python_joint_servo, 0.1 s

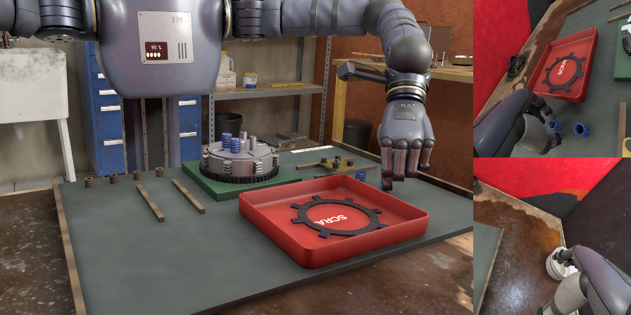R joints 108 70 -69 117 -103 106 -117, 461 -346 297, 0 0 -100, 92 -39 0, 96, tips 15 -12 123, 21 106 124, 4 106 125, -13 107 122, -28 104 102. L joints 94 54 -107 91 96 -39 -6, 603 234 27, 0 0 -100, -75 66 0, 11, tips 15 -28 124, 15 -65 126, 7 -43 74, -10 -40 66, -21 -39 59. Torso joints 525. Camera 1061 -232 268, -87 38 -31, 40 92 2
right.servo_j([1.884, 1.218, -1.209, 2.048, -1.790, 1.858, -2.044])
right.gripper.move(0.096)
right.move_thumb(0.015, -0.012, 0.123)
right.move_index(0.021, 0.106, 0.124)
right.move_middle(0.004, 0.106, 0.125)
right.move_ring(-0.013, 0.107, 0.122)
right.move_little(-0.028, 0.104, 0.102)
left.servo_j([1.643, 0.936, -1.866, 1.594, 1.673, -0.689, -0.107])
left.gripper.move(0.011)
left.move_thumb(0.015, -0.028, 0.124)
left.move_index(0.015, -0.065, 0.126)
left.move_middle(0.007, -0.043, 0.074)
left.move_ring(-0.010, -0.040, 0.066)
left.move_little(-0.021, -0.039, 0.059)
torso.move(0.525)

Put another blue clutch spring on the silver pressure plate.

left.servo_j([1.644, 0.936, -1.865, 1.594, 1.674, -0.690, -0.108])
left.gripper.move(0.005)
left.move_thumb(0.015, -0.032, 0.124)
left.move_index(0.016, -0.058, 0.126)
left.move_middle(0.006, -0.044, 0.073)
